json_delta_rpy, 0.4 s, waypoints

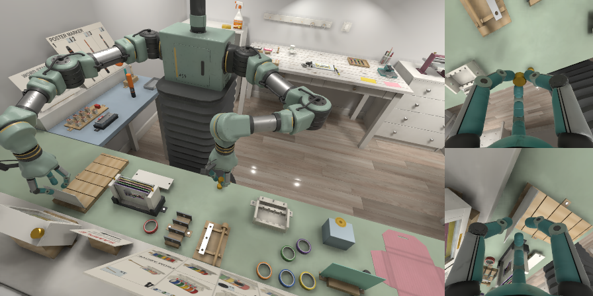R 656 -270 128, -1 0 -100, -100 -1 1, 26, tips 0 -21 147, 18 11 146, -18 10 147. L 449 255 144, 1 0 -100, 11 -99 0, 20, tips 0 19 146, 14 -9 147, -15 -9 146. Base. Camera 911 360 742, -71 -17 -68, -29 95 6

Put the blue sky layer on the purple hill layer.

{"right": {"position": {"x": 0.3, "y": 0.8, "z": -15.1}, "rotation": {"roll": -0.1, "pitch": -0.1, "yaw": 0.0}, "grip": 0.11, "thumb": {"thumb_x": 0.0, "thumb_y": 6.0, "thumb_z": 0.0}, "index": {"index_x": -4.0, "index_y": -2.0, "index_z": 0.0}, "middle": {"middle_x": 5.0, "middle_y": -3.0, "middle_z": 0.0}}, "left": {"position": {"x": 0.1, "y": -0.2, "z": 0.3}, "grip": 0.04, "thumb": {"thumb_x": 1.0, "thumb_y": -9.7, "thumb_z": -4.5}, "index": {"index_x": -8.7, "index_y": 5.5, "index_z": -4.7}, "middle": {"middle_x": 11.0, "middle_y": 7.7, "middle_z": -5.9}}, "base": {"forward": 0.0, "left": 0.1, "turn_left": 0.0}}
